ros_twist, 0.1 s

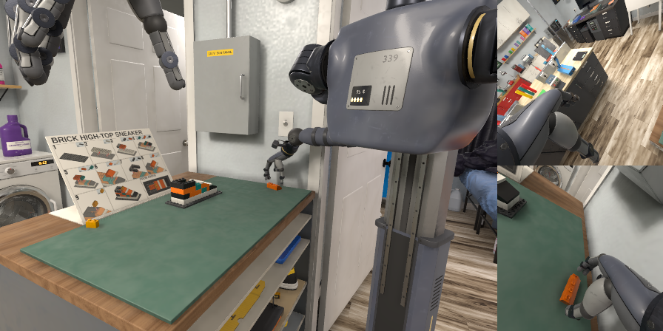R -110 -599 54, 1 1 -100, 9 -100 -1, 71, tips 14 4 125, 24 90 126, 7 90 125, -10 40 66, -21 39 60. L 607 53 398, 0 0 -100, -100 0 0, 96, tips 15 12 123, 21 -106 124, 4 -106 125, -13 -107 122, -28 -104 102. Base. Camera 651 352 371, -54 -82 -21, -84 54 2

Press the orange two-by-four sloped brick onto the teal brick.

right_twist: {linear: {x: 0.000, y: 0.000, z: 0.000}, angular: {x: 0.00, y: 0.00, z: 0.00}}
right_gripper: {position: 0.072}
right_thumb: {thumb_x: 0.000, thumb_y: 0.000, thumb_z: 0.000}
right_index: {index_x: 0.000, index_y: 0.000, index_z: 0.000}
right_middle: {middle_x: 0.000, middle_y: 0.000, middle_z: 0.000}
right_ring: {ring_x: 0.000, ring_y: 0.000, ring_z: 0.000}
right_little: {little_x: 0.000, little_y: 0.000, little_z: 0.000}
left_twist: {linear: {x: 0.000, y: 0.000, z: 0.000}, angular: {x: 0.00, y: 0.00, z: 0.00}}
left_gripper: {position: 0.096}
left_thumb: {thumb_x: 0.000, thumb_y: 0.000, thumb_z: 0.000}
left_index: {index_x: 0.000, index_y: 0.000, index_z: 0.000}
left_middle: {middle_x: 0.000, middle_y: 0.000, middle_z: 0.000}
left_ring: {ring_x: 0.000, ring_y: 0.000, ring_z: 0.000}
left_little: {little_x: 0.000, little_y: 0.000, little_z: 0.000}
cmd_vel: {linear: {x: 0.000, y: 0.000}, angular: {z: 0.00}}
